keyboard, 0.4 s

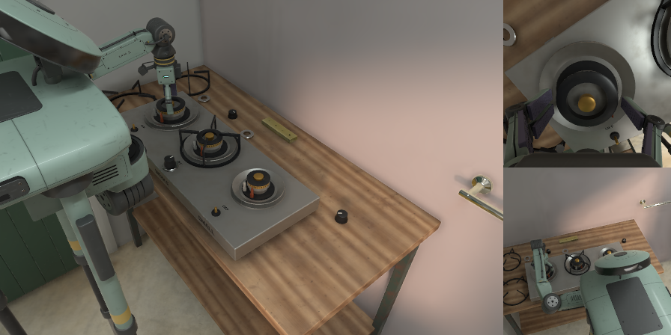R -266 730 1181, 0 100 0, 14 0 -99, 108. Base. Camera 840, 1 65 76, 100 -1 0

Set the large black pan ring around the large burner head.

> a4 r49 w4
